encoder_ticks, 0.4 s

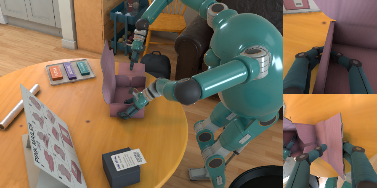R joints 97 87 -92 112 -74 31 -41, 511 -211 59, 26 52 -81, -16 -81 -57, 19, tips 0 -16 146, 12 19 147, -12 21 147. L joints 103 53 -103 114 -160 69 23, 586 120 23, 77 -2 -64, -1 -100 1, 4, tips 0 7 142, 12 -14 144, -12 -14 146. Torso joints 404. Base. Camera 640 1226 970, -10 -79 -60, -99 10 4
3148,3032,1002,3324,1211,2401,1587,19,0,-16,146,12,19,147,-12,21,147,3218,2651,872,3346,227,2833,2306,4,0,7,142,12,-14,144,-12,-14,146,404,0,0,2048

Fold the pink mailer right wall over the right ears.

3137,3006,1030,3286,1262,2458,1438,11,0,-6,146,12,20,147,-12,22,147,3191,2636,864,3327,184,2836,2332,0,0,-3,138,12,-8,143,-12,1,141,403,0,0,2048
